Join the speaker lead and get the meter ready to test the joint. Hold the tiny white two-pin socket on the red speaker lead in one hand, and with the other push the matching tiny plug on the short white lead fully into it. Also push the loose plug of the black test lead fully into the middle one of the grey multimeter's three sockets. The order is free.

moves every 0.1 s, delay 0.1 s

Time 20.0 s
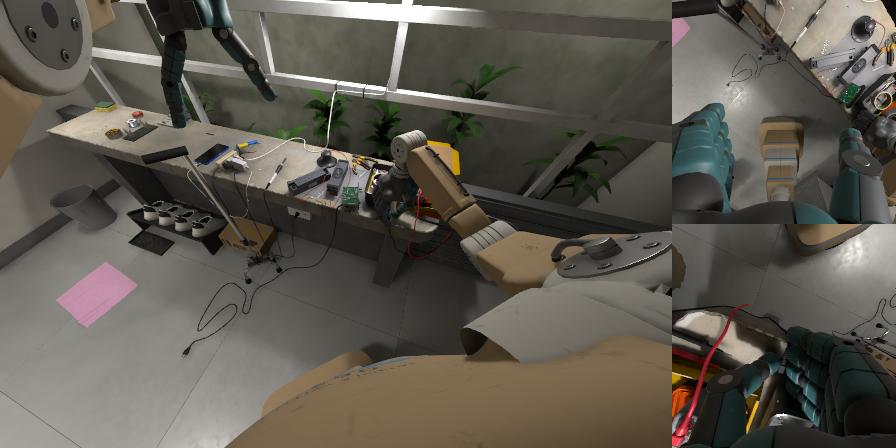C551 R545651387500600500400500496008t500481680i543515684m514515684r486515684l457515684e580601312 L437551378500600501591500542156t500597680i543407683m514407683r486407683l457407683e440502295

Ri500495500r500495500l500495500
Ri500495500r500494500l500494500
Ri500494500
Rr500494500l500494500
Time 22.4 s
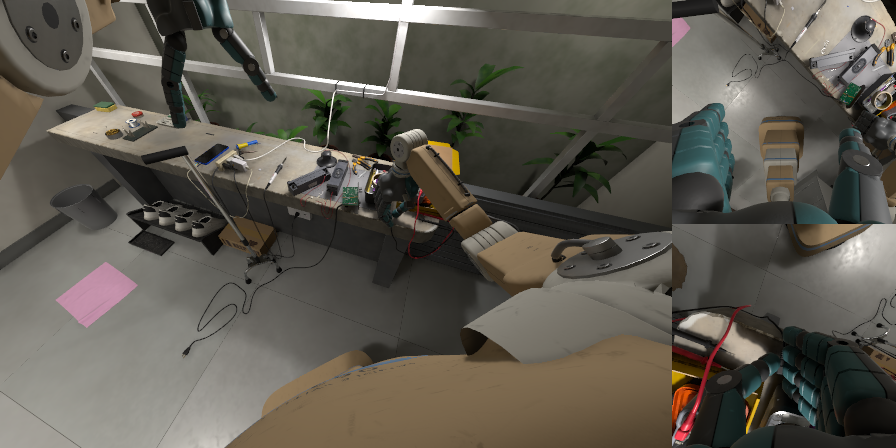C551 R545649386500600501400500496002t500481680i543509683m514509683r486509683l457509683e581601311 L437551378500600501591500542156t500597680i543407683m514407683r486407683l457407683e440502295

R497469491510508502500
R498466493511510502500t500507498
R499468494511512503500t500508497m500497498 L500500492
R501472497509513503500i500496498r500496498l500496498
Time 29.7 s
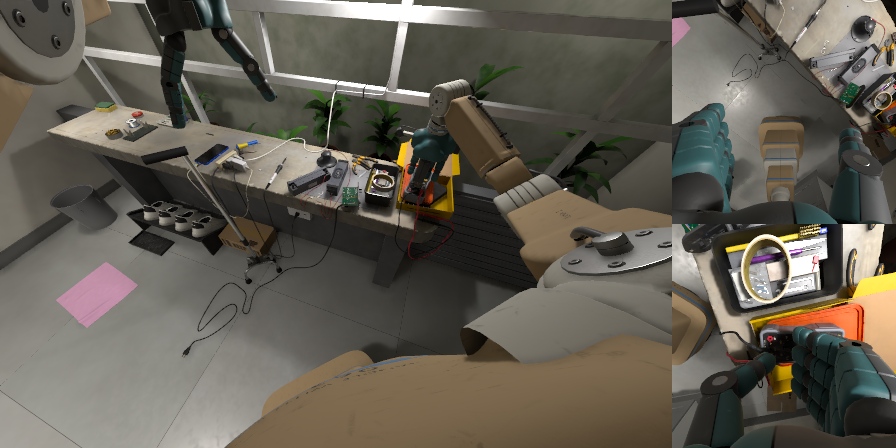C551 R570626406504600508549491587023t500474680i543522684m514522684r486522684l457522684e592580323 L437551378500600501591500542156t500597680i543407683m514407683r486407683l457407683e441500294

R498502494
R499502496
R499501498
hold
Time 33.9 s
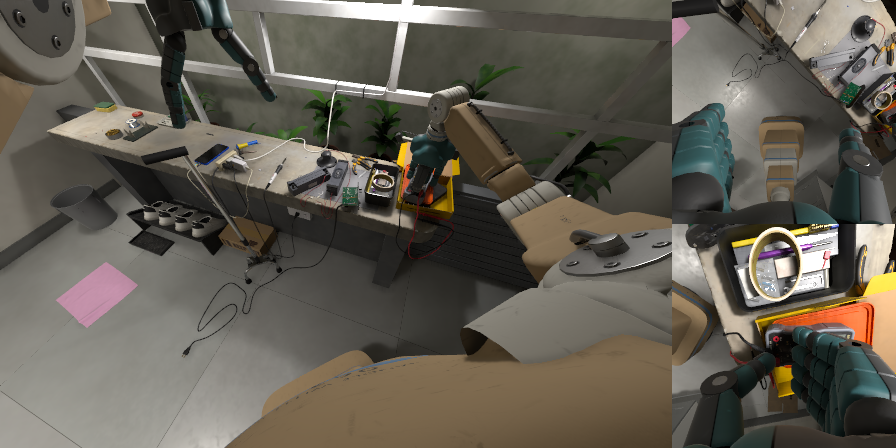C551 R573627404504600508548491587023t500474680i543522684m514522684r486522684l457522684e597580321 L440549376500600501591500542156t500597680i543407683m514407683r486407683l457407683e445499293

hold
R500498500
R501498500
R501498500
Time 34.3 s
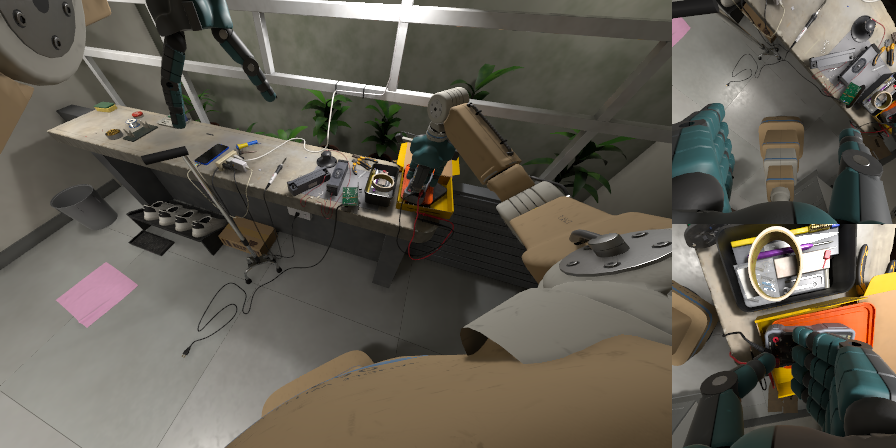C551 R573628404504600508548491587023t500474680i543522684m514522684r486522684l457522684e597580321 L440549376500600501591500542156t500597680i543407683m514407683r486407683l457407683e445499293

hold
hold
R500498499
hold
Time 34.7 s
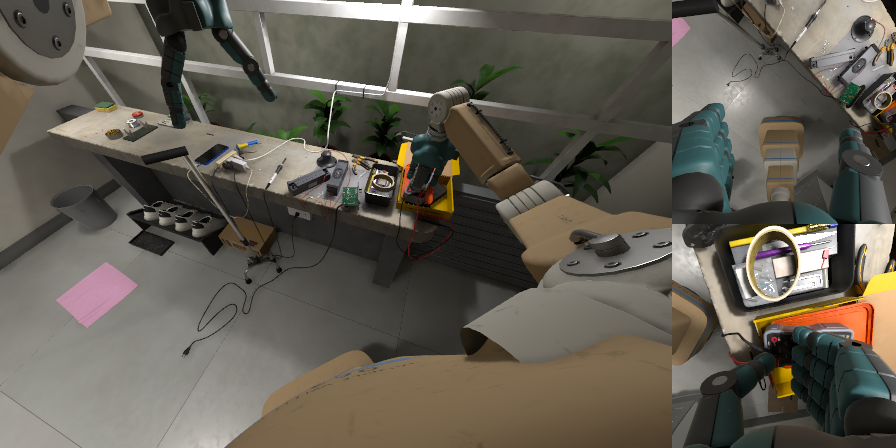C551 R573628405504600508548491587023t500474680i543522684m514522684r486522684l457522684e597580321 L440549377500600501591500542156t500597680i543407683m514407683r486407683l457407683e445499293

hold
hold
R500497498t500503500i500497500m500497500r500497500l500497500
R499496498t500502500i500499500m500499500r500499500l500499500
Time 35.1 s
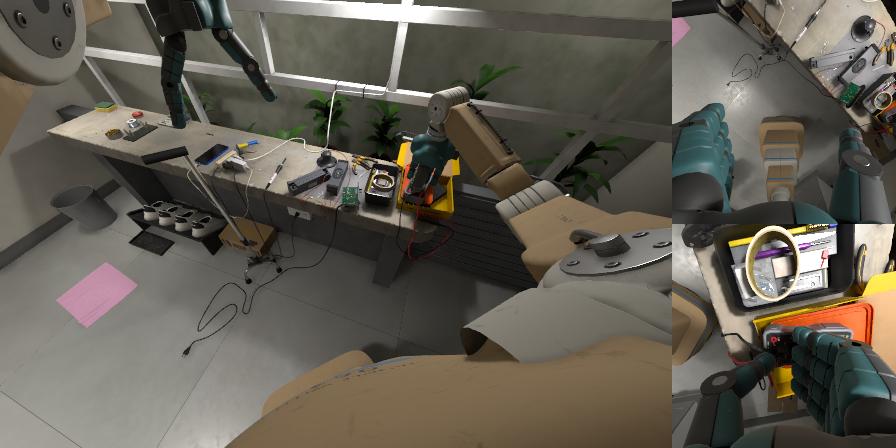C551 R573628405504600508548491587022t500474680i543522684m514522684r486522684l457522684e597580321 L440549376500600501591500542156t500597680i543407683m514407683r486407683l457407683e445499293

R499493497501497500500t500505498i500498499m500498499r500498499l500498499
R497492496501494500500t500508498i500496499m500496499r500496499l500496499
R496494495502490499500t500501500i500499500m500499500r500499500l500499500
R495497493502486499500t500500501
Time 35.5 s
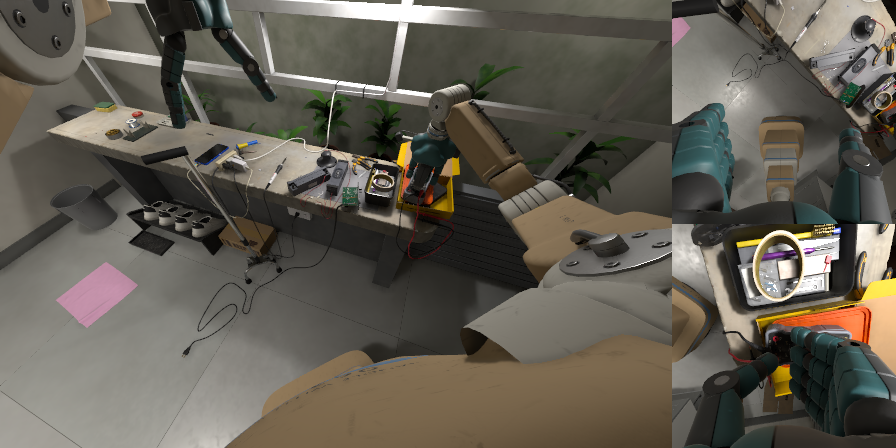C551 R572626404503599510542490590014t500479679i543519683m514519683r486519683l457519683e598580320 L440549376500600501591500542156t500597680i543407683m514407683r486407683l457407683e445499293

R495498492502484499500
R494498493502484500500t500498501
R494499493502484500500
R494499493503483500500
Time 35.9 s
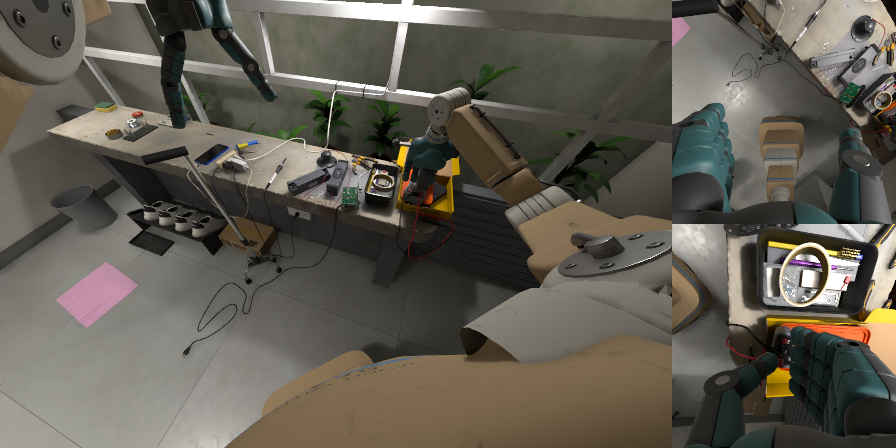C551 R570626402502599514520486597016t500478680i543519683m514519683r486519683l457519683e601581318 L440549376500600501591500542156t500597680i543407683m514407683r486407683l457407683e445499293

R494499493503483499500
R494498493502484499500
R496498494501488500500
R497498495501491500500
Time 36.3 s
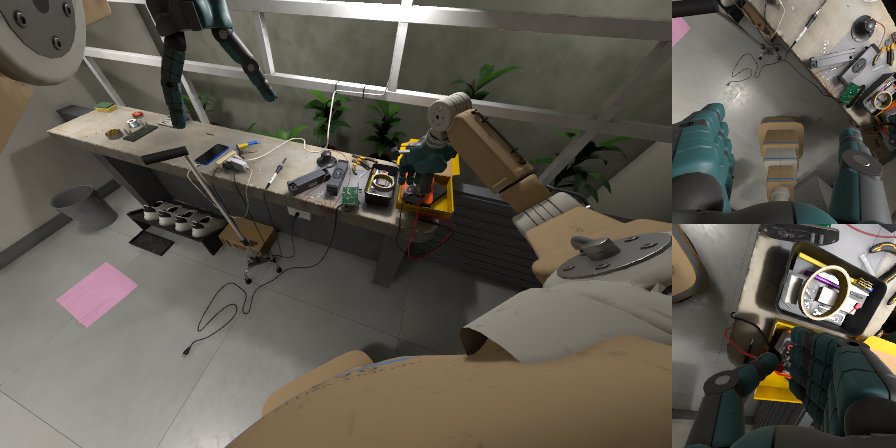C551 R567626399500598518495482598016t500478680i543519683m514519683r486519683l457519683e604582314 L440549376500600501591500542156t500597680i543407683m514407683r486407683l457407683e445499293

R498498497501495500500
hold
hold
R500498497500499500500
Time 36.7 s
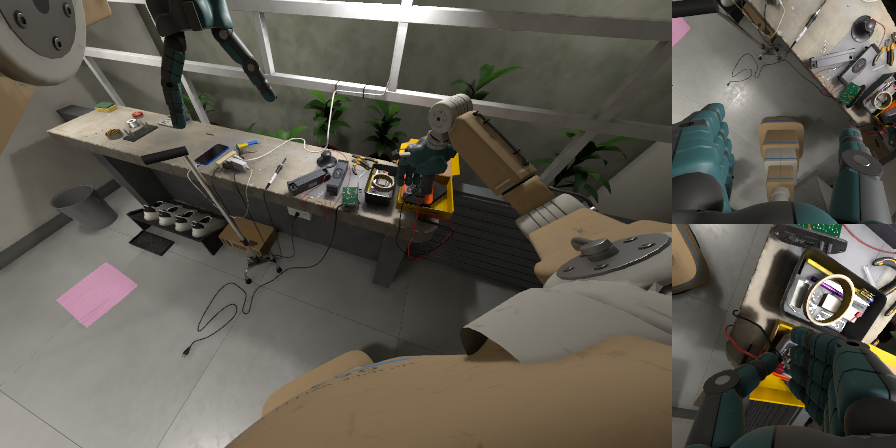C551 R567626399498598519489481598016t500478680i543519683m514519683r486519683l457519683e605582313 L440549377500600501591500542156t500597680i543407683m514407683r486407683l457407683e445499293

R499500496500498500500
R499502496500497500500
R498503496500497500500
R499503496500498500500
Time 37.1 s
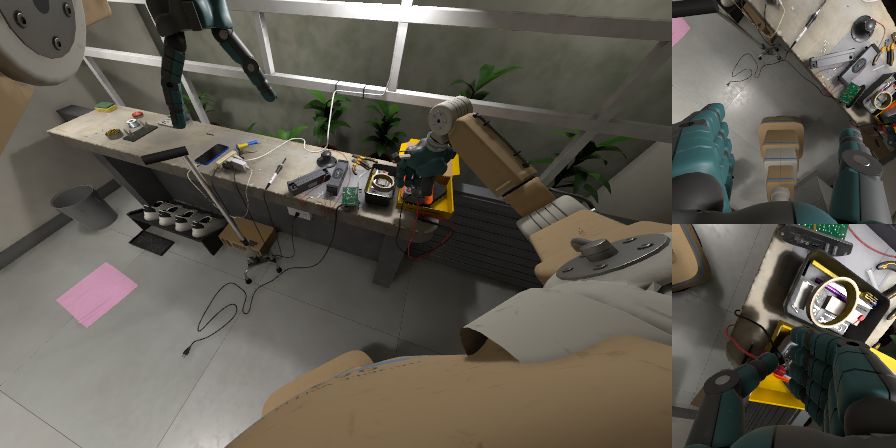C551 R566627398498598518486481597016t500478680i543519683m514519683r486519683l457519683e605582313 L440549376500600501591500542156t500597680i543407683m514407683r486407683l457407683e445499293

R499503497
R500503499
R500503499
R500503499
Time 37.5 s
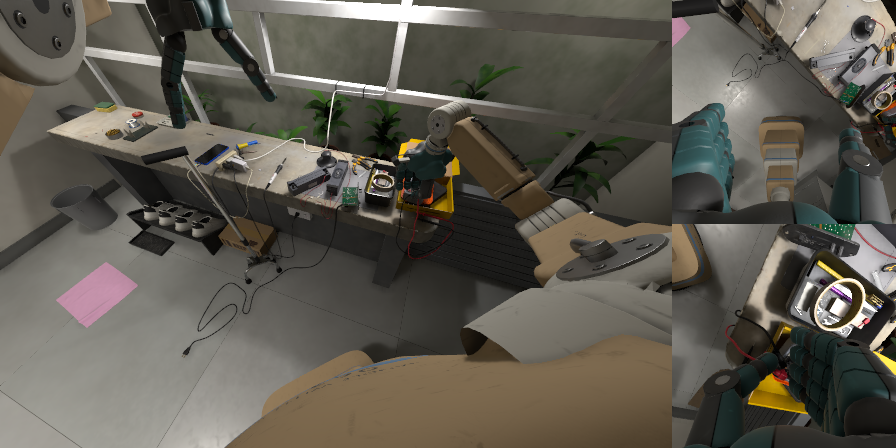C551 R566630398498598518485482597016t500478680i543519683m514519683r486519683l457519683e605583312 L440549377500600501591500542156t500597680i543407683m514407683r486407683l457407683e445499293

R500503499
R500502499
hold
R500499498
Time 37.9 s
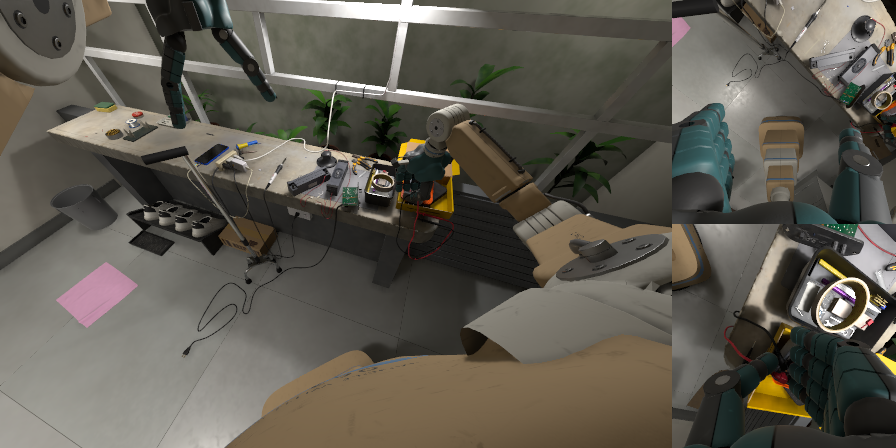C551 R566632398497598518485482597016t500478680i543519683m514519683r486519683l457519683e604584312 L440549377500600501591500542156t500597680i543407683m514407683r486407683l457407683e445499293

hold
hold
hold
Rt500505500i500496500m500496500r500496500l500496500
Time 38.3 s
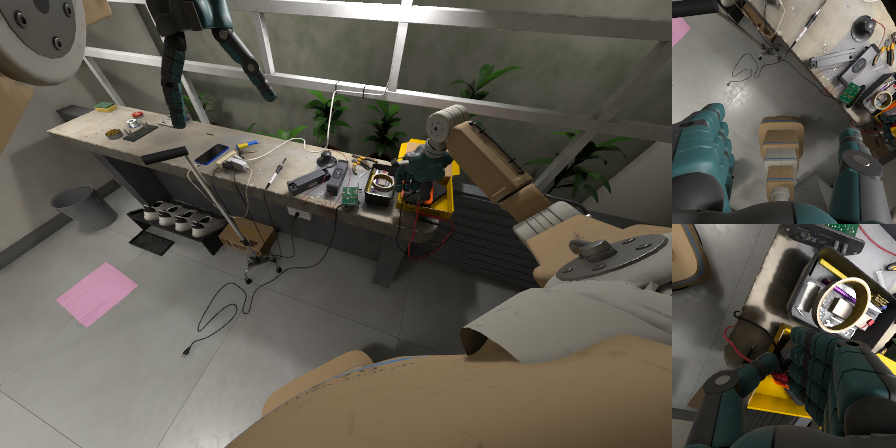C551 R566632398497598518485481597016t500478680i543519683m514519683r486519683l457519683e604585311 L440549377500600501591500542156t500597680i543407683m514407683r486407683l457407683e445499293

hold
Ri500495500m500495500r500495500l500495500
Rt500500501i500495500m500495500r500495500l500495500
Rt500499500i500495500m500495500r500501500l500499500
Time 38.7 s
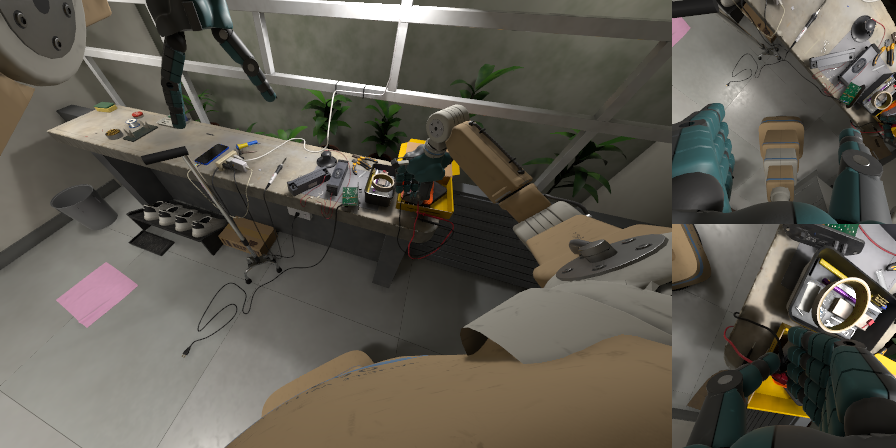C551 R566632398497598518485481597009t500481680i543515683m514515683r486515683l457515683e604584311 L440549377500600501591500542156t500597680i543407683m514407683r486407683l457407683e445499293

Ri500495500m500495500l500501500
Ri500495500m500495500
hold
hold
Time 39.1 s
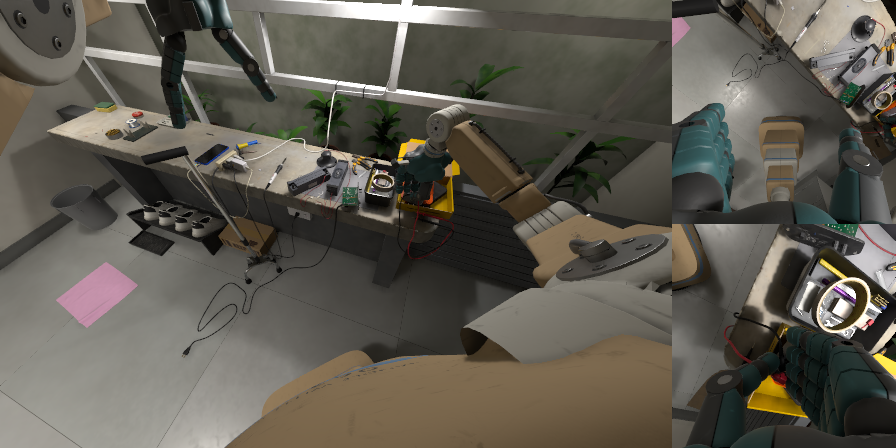C551 R566632398498598518485481597009t500479681i543514684m514514684r486514684l457514684e604584311 L440549377500600501591500542156t500597680i543407683m514407683r486407683l457407683e445499293

Ri500494500m500494500
hold
hold
Rt500502499i500499499m500499499r500499499l500499499
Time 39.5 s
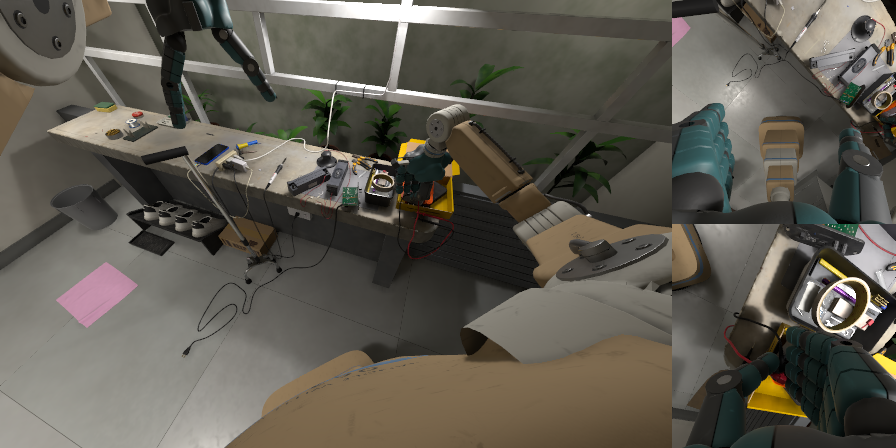C551 R566632398498598518485481597008t500479681i543513684m514513684r486513684l457513684e604584311 L440549377500600501591500542156t500597680i543407683m514407683r486407683l457407683e445499293

Rt500505498i500498499m500498499r500498499l500498499
Rt500507498i500497499m500497499r500497499l500497499
Rt500507498i500497499m500497499
Rr500497499l500497499
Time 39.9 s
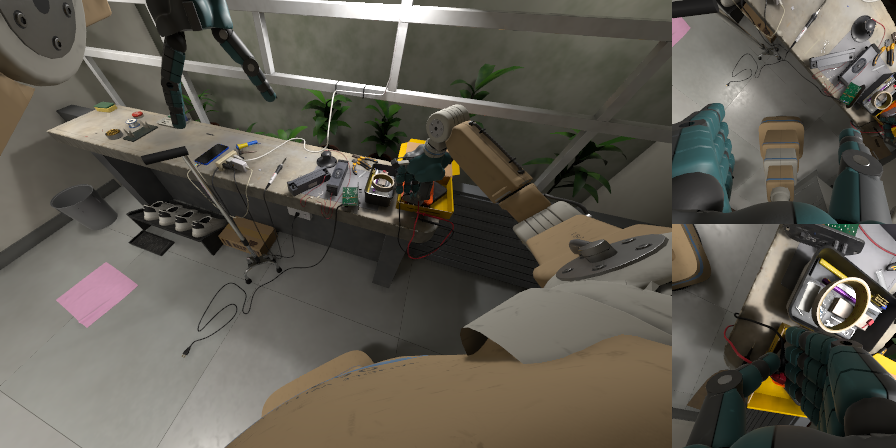C551 R566632398498598518485481597005t500481680i543512683m514512683r486512683l457512683e604584311 L440549377500600501591500542156t500597680i543407683m514407683r486407683l457407683e445499293

Rt500504499
Rt500503499i500498499r500498499l500498499
hold
hold
